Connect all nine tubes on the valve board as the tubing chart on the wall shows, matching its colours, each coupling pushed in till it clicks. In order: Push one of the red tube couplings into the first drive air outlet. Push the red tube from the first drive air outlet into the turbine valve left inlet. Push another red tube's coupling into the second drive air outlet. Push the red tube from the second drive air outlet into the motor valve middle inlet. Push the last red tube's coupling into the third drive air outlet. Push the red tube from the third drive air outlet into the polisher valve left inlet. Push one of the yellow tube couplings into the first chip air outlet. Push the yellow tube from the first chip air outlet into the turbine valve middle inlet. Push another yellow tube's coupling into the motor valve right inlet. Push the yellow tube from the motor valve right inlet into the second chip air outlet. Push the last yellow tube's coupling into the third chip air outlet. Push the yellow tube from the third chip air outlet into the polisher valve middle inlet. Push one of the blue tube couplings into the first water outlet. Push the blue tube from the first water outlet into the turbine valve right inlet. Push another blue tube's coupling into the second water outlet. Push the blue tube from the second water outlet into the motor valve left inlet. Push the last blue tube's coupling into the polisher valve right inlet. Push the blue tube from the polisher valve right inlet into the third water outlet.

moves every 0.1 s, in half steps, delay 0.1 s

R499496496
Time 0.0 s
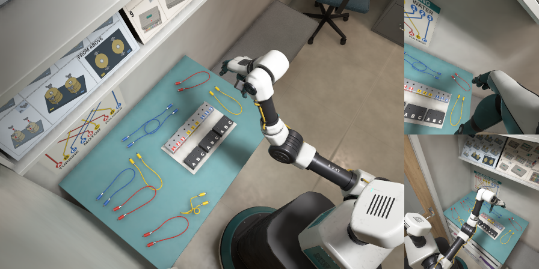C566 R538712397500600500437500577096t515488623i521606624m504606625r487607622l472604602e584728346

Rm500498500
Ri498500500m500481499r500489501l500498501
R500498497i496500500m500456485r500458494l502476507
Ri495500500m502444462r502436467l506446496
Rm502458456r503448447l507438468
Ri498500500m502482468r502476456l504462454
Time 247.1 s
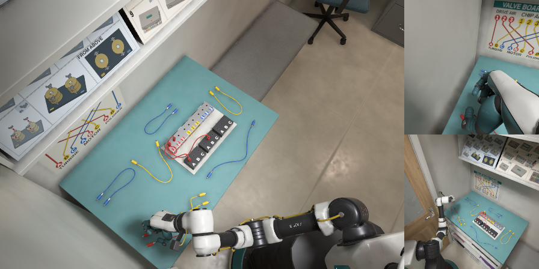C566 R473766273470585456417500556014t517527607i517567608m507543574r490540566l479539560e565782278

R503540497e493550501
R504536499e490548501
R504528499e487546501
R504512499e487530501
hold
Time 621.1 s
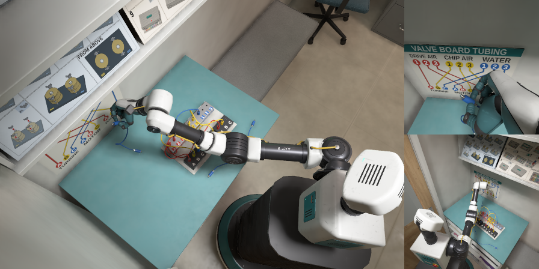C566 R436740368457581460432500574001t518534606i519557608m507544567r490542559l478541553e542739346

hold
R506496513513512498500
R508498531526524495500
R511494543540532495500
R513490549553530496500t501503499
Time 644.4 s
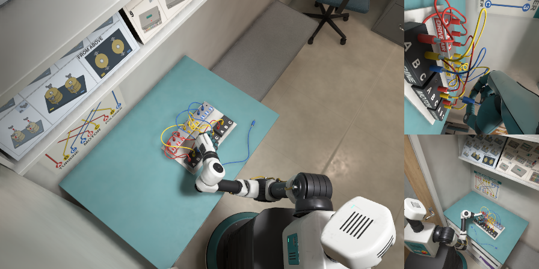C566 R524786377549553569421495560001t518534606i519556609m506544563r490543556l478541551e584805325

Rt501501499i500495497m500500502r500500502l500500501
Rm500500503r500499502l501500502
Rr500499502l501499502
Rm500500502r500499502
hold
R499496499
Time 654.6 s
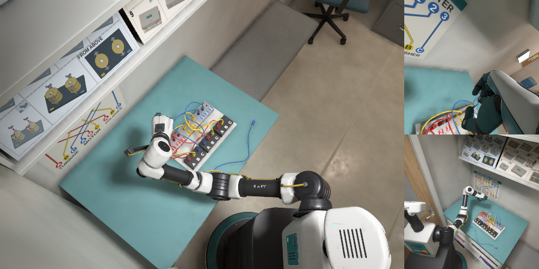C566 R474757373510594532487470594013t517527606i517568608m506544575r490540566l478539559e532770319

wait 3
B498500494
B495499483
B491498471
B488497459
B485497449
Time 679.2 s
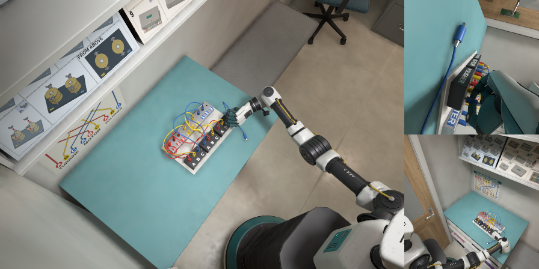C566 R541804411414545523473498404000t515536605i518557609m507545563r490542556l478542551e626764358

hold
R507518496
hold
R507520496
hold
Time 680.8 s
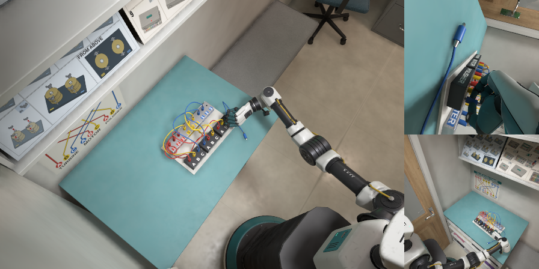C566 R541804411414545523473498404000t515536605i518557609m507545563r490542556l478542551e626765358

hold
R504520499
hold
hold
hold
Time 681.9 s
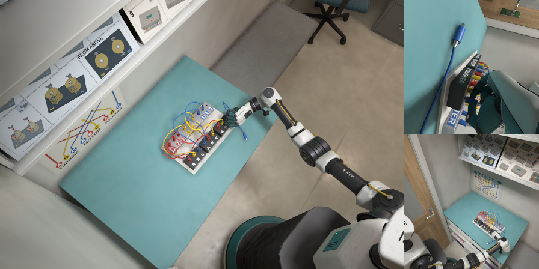C566 R541804411414545524472498404000t515536606i518557609m507545563r490542556l478542551e627767357

R503518492
R503520492
R500520494
R499522496
hold
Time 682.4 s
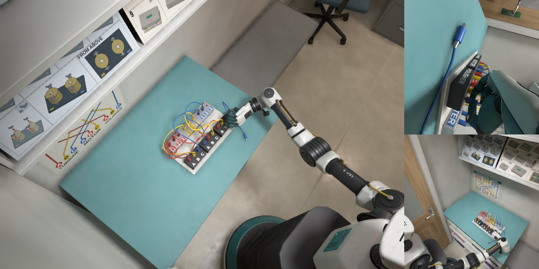C566 R541804411414544524473499404000t515536606i518557609m507545563r490542556l478542551e627767357

R502522496
hold
hold
R500522497
R497524500
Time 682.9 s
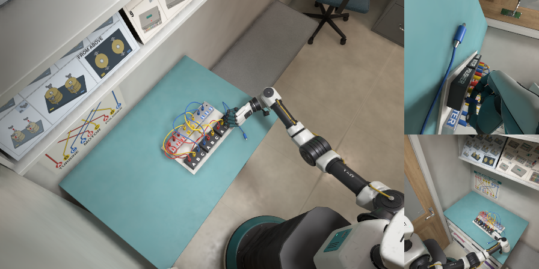C566 R541804411414545524473499404000t515536606i518557609m507545563r490542556l478542551e626766357

R498526501
R501526502t506523484i507472478r500501499
R506528500
R509528498
R507528496
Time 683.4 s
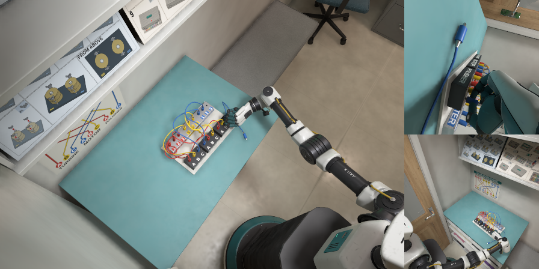C566 R541804411413544523473498404000t514536605i518557609m507545563r490543556l478542551e625763358

R505526496
hold
hold
R502518496t507519487i506474481m500500499
R502510496t506515491i505477485
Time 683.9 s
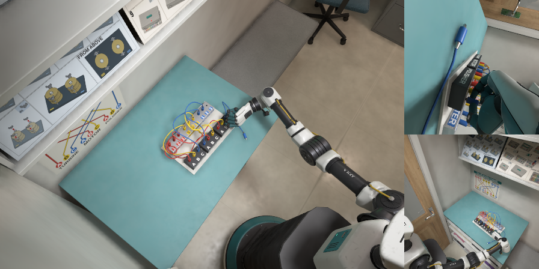C566 R541804411414544524473498404000t513537605i518557609m507545563r490543556l478542551e626765358

R500502497t505511494i504481489
R500496497t505508495i503484491
R499496498t504507496i503486492
R499496498t503506496i502488493
Rt502506497i502489494
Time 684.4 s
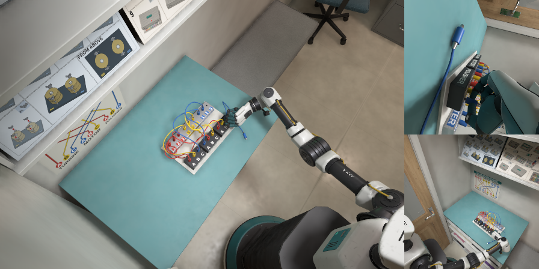C566 R541804411414546523473498404001t515535606i519556609m507545562r490543556l478542551e627767357

Rt501505497
Ri498489494
R502500499t501504498
Ri501490495
Rt502507496i502488494m500500501r500500501
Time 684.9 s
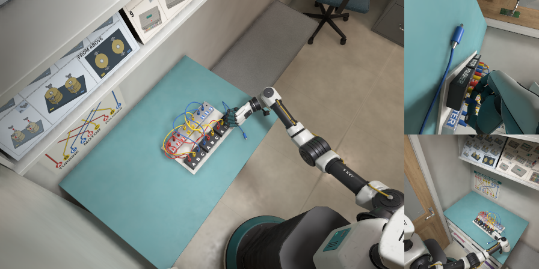C566 R541804411414546523473498404001t516534606i518556609m507545562r490543556l478542551e627767357

Rt503515491i504481488m500499503r500499502l500500502
R500502497t504523484i505474480m500499502
Rt504525483i504473477r499500500l500500501
R500506497m500501499l500500499
R502510496t505525482
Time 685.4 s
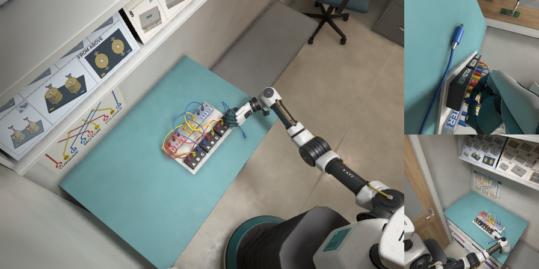C566 R541804411414545523473498404000t515535606i519555610m507544564r490542557l478542552e627767357

R502514496m500501499r500500499
R502520496
R500524494
R502526493
R502530493t507523483m500500499
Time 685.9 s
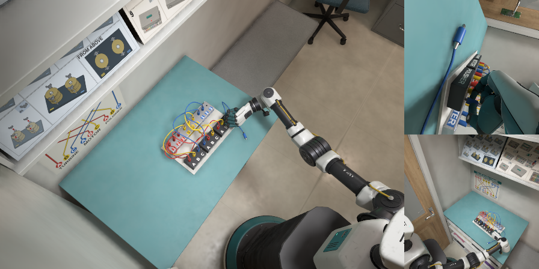C566 R541804411414544524473498404000t513536606i518556610m507545563r490543556l478542551e626766357

R503532495
R505532496
R506532498
R504532499
R503532497
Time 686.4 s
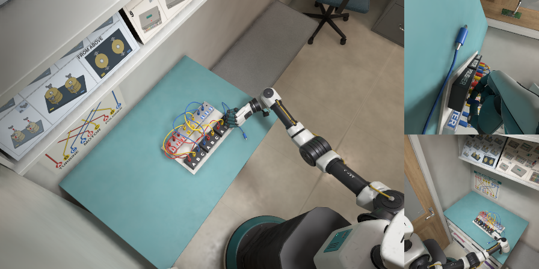C566 R541805411413544524473499404000t512536605i518556610m507545562r490543556l478542551e626766357

hold
R503530495
hold
hold
hold
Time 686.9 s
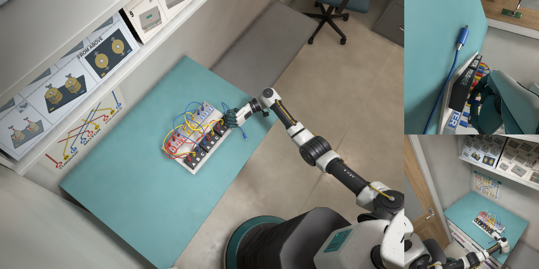C566 R541805411413544524473499404000t511536605i518556610m507545562r490543556l478542551e626765357

R502520496
R502512496t509519487i506475481r500501499
R500502497t508515491i505478485l500501499
R500496497t508511494i504482489
R500494497t506508495i503485491
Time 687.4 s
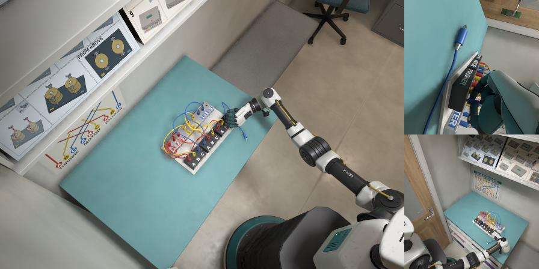C566 R541805411414545524473498404000t512536606i518556610m507545562r490543556l478542551e626767357

R503496497t505507495i503487492l501500500
Rt504507496i503488493
R505498496t503506497i502489494
Rt503505497
R503498497i502490495
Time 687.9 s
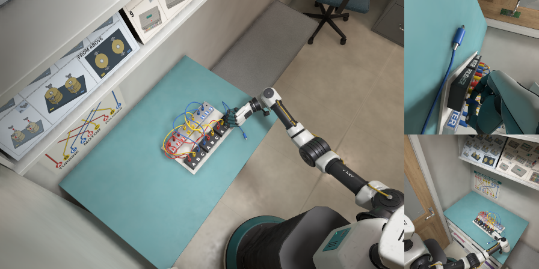C566 R541804411414546524473498404001t514534606i518555610m507545562r490543555l478542550e627768357

Rt502505497
hold
Rt501504497
Rt501503498i502493496
Rt500501499i500497499
R500496497t500499500i500501500
Rt500496500i499503500
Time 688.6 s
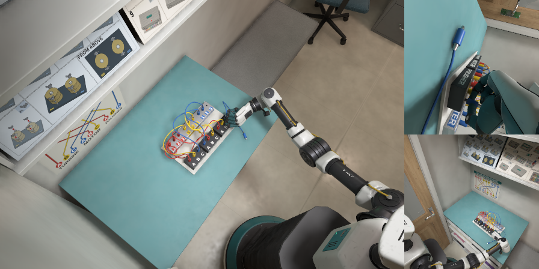C566 R541804411414545524473498404001t515534607i519556610m507545562r490543555l478542550e628768357

R497494497t500495500i499503499
R496492495
R495490497t500501500i500502500
R495488497t502503500i500503499m500499504r500499502l500499501
R495488497t502504500i500502499m500499506r500498506l501497503
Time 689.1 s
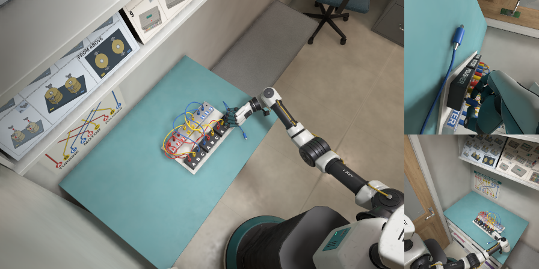C566 R541804411414546524473498404008t515530607i518560610m507545562r490543555l478542550e627768357

Rt502502500i500501499r500498506l500499503
Rm500499505l500499502
Ri500501500l500500502
Rr500500501
hold
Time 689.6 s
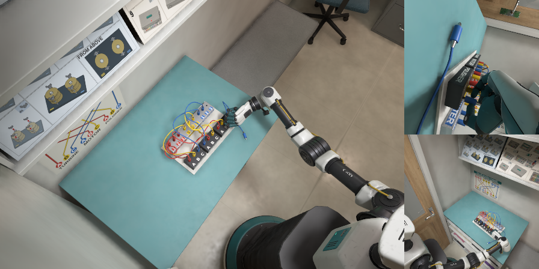C566 R540803411414546523473498404004t517533607i518561608m507543570r490541562l478540554e627767357

Rt500505500i500495500m499500504r500499504l501499505
hold
Rt501499500i501495500
Rt501500498i500498498
Rt501503497i501496497m500500498r500500499l500500499
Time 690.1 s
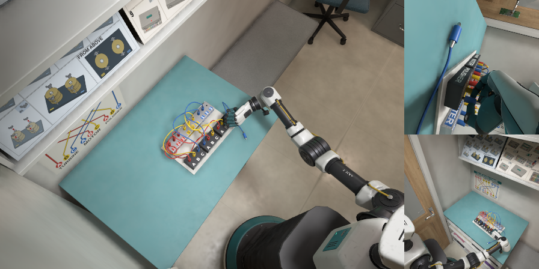C566 R540803411414545523473498404002t517534607i518559609m506543574r490540566l479539559e627767357

Rt501507496i501495496m500500497r500500497l501500497
Ri501494497
Rt501506498m500500497r500500497l501501497
Rm500500497r500500497l501501498
Rm500500497l500500498
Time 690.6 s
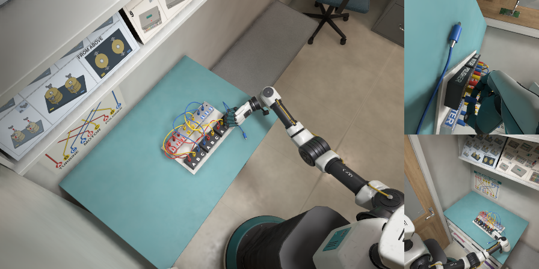C566 R540803411414545523473498404001t518535606i519558607m506543570r490540562l479540556e626767357

Rt501505498i501495498m500500497r500500497l500500498
Rt501504498i501496498m500500497l500500498
Rt501508496i501492496m500500497r500501498l500501498
R500498497t501511494i502489494r500501498
R500500497m500501498l500501498
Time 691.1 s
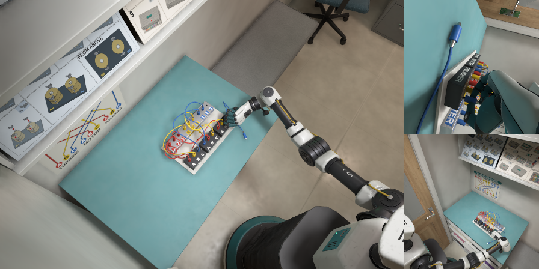C566 R540803411414545523473498404000t518535605i518558607m506543566r490541559l479540553e626767357

R500502497t502513494i503488494r500501498
R500508497t502515492i503486491m500501498l500501499
R502516496t502517491i501483490r500501499
R506520498t504518489i498481487r500501499
R503520497t506520488i503479486
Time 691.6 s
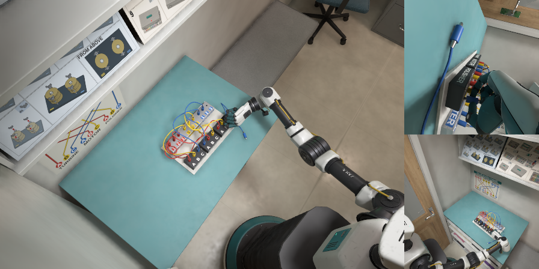C566 R540804411414545523473498404000t514537604i519558607m506544563r490542557l478542551e626766357

R503524497t507523485i505477484r499501499
R505528496m500501500
R506530498
R506532498
R503532500
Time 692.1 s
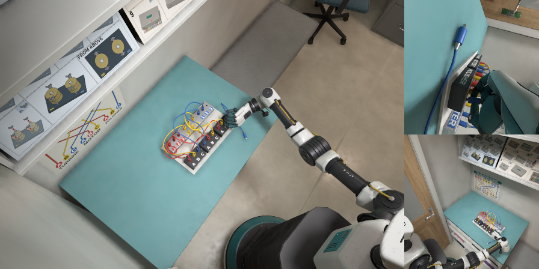C566 R540805411414544524473498404000t511538604i519558607m506545563r489543556l478542551e625765357

R500532500
R502532499
R503530497
hold
R503530497
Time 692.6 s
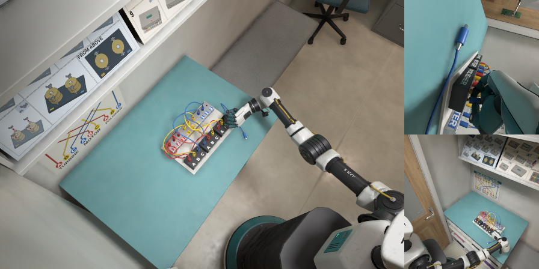C566 R540805411414544524473498404000t509539603i519558607m506545563r489543556l478542551e624763358

hold
hold
R502520499t510517490i504480488m500500499l500500499
R502510499t510513493i503484491r500501499
R500502500t509509496i502487494
R500496500t508507498i501490496
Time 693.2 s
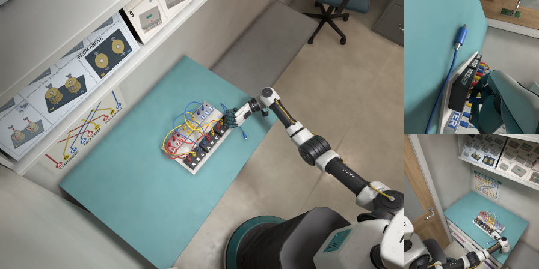C566 R540805411414545523473498404000t511538603i519558607m506545562r489543556l478542550e625764358

R502496499t507506498i500491496
R503498500t505505499i498492497
Ri501493497
Rt504505499
Ri501494497
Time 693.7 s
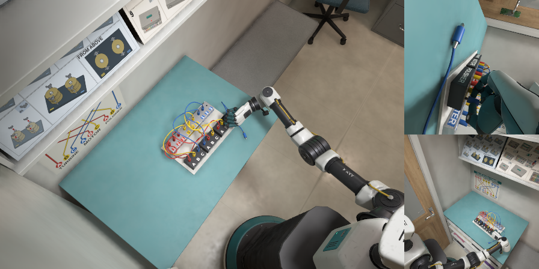C566 R540804412414546523473498404001t515536605i519558608m506545562r490544555l478542550e626765357

hold
Rt503505498
Rt501503499i500497499
R500498497t499500500i501500500
R500496497t500498500i500502500
Rt500498500i500502500
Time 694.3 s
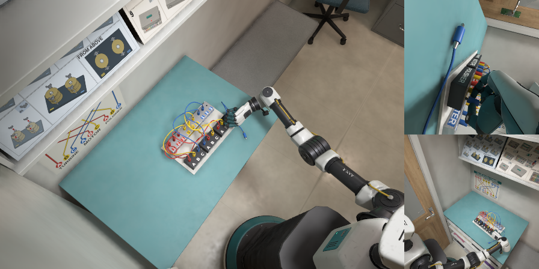C566 R540804412414546523473498404002t515535606i519558608m506545562r490544555l478542550e626766357

R499490496
R500484494
R500478494
R500474494
R502474496
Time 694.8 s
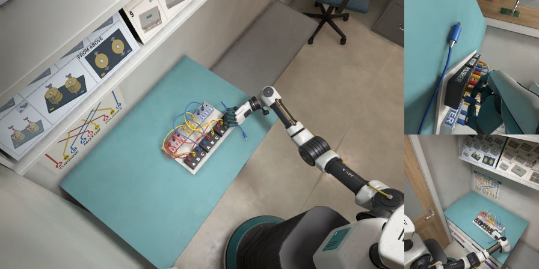C566 R540802412414546524473498404005t515533606i519560608m506545562r490544555l478542550e627767357

R502478496i500501500m500500501r500500501
R500484497t502500500m500499505r500499502l500500503
Rm500498507r500499505l500499503
Ri499500500m500498507r500498507l501498506
Rm500499507r500499504l501499503
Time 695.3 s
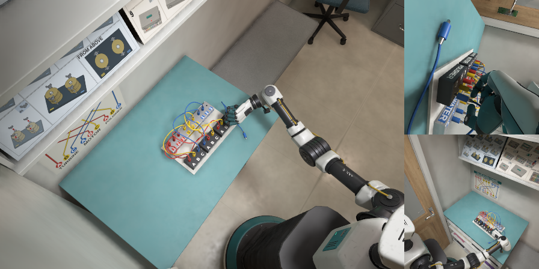C566 R540798412414546524473498404005t516533606i519561608m506544566r490543558l477541552e627767357

R500496494t501500501m500500505l501499505
Rm500500502r500500502l501499504
Rm500501502l501499503
Rt501505500i501494500r500499504
R500498497t500505500l500500501
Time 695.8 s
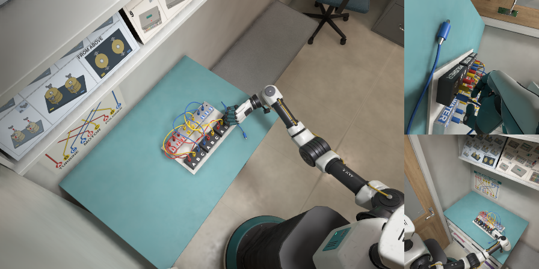C566 R540798411414545524473498404004t517533607i518561608m506543573r490541564l479539559e627768357

R502500496i501494500
Ri501494499
Rt500497499i500499499
R500498497t500500498i500496498m500500499r500500499l501500499
Rt501504497i501494497m500500497r500500497l501500497
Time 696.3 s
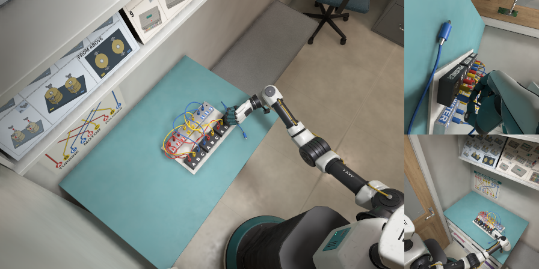C566 R540799411414545524473498404000t517536607i519554609m506544574r490541566l478539560e627768357

Ri501494497
Rt501503499i501497498m500500497r500500497l501500497
Rm500500497r500500497l501500497
Rt500502499i500497499m500500497
Rt500503499m500500497r500500497l500501498
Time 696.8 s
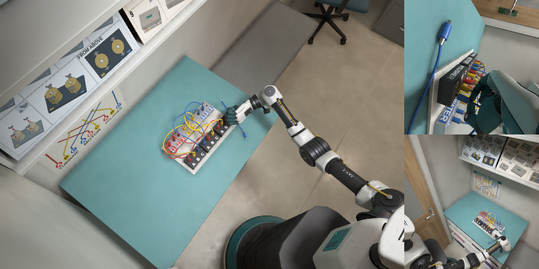C566 R540799411414545524473498404000t518536606i519553608m506544570r490540562l479539556e627767357

R500498494t501505498i501494497m500500497r500501498
R499500496t501506497i501494496m500500497r500501498l500501498
R499504496t501508497i502492496m500500497r500501498
R502510496t501509496i502491495r500501497l500501498
R503516495t501510495i501490494m500501498
